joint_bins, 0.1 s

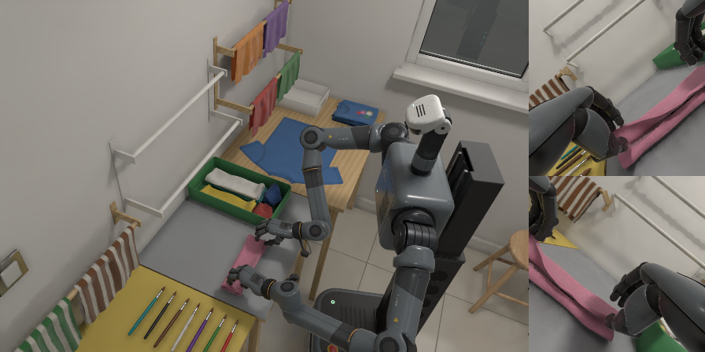R joints 72 28 -114 110 1 -100 133, 504 12 53, 52 -9 -85, 84 -13 53, 21, tips 17 28 124, 25 66 125, 6 65 124, -14 65 121. L joints 4 61 -39 104 -44 -7 98, 562 199 52, 48 -23 -85, -76 37 -53, 19, tips 17 -29 123, 25 -64 124, 6 -65 124, -14 -65 121. Torso joints 618. Base. Camera 465 1039 1346, 4 -73 -68, -99 -12 7

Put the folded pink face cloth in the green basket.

129 131 133 135 135 129 125 69 128 127 128 128 129 128 128 129 128 128 129 128 140 144 113 137 141 121 130 68 128 129 128 128 127 128 128 127 128 128 127 128 129 128 128 128
